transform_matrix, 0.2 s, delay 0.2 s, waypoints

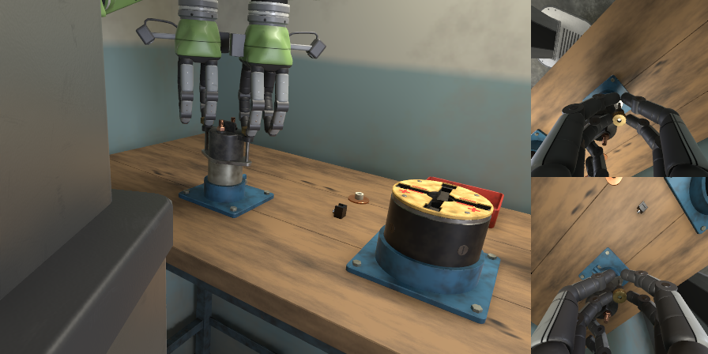R 444 -122 135, -1 0 -100, -94 -34 1, 6, tips 18 -13 145, 18 10 145, -18 17 146, -18 -17 146. L 474 -13 136, -1 0 -100, 94 34 0, 0, tips 18 9 144, 18 -7 143, -18 -16 146, -18 16 146. Camera -175 -173 274, 94 6 -34, 9 -99 7
right matrix: 0.335 -0.942 -0.008 0.444 -0.942 -0.335 0.003 -0.122 -0.006 0.006 -1.000 0.135; gripper: 0.006; thumb: 0.018 -0.013 0.145; index: 0.018 0.010 0.145; middle: -0.018 0.017 0.146; ring: -0.018 -0.017 0.146
left matrix: -0.337 0.941 -0.005 0.474 0.941 0.337 0.001 -0.013 0.003 -0.005 -1.000 0.136; gripper: 0.000; thumb: 0.018 0.009 0.144; index: 0.018 -0.007 0.143; middle: -0.018 -0.016 0.146; ring: -0.018 0.016 0.146

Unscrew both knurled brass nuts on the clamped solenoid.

right matrix: 0.502 -0.865 -0.009 0.447 -0.865 -0.502 0.002 -0.121 -0.006 0.007 -1.000 0.135; gripper: 0.000; thumb: 0.018 -0.005 0.143; index: 0.018 0.000 0.140; middle: -0.018 0.000 0.140; ring: -0.018 -0.001 0.140
left matrix: -0.503 0.864 -0.007 0.471 0.864 0.503 0.001 -0.014 0.004 -0.005 -1.000 0.136; thumb: 0.018 0.012 0.145; index: 0.018 -0.012 0.145; middle: -0.018 -0.012 0.145; ring: -0.018 0.011 0.144
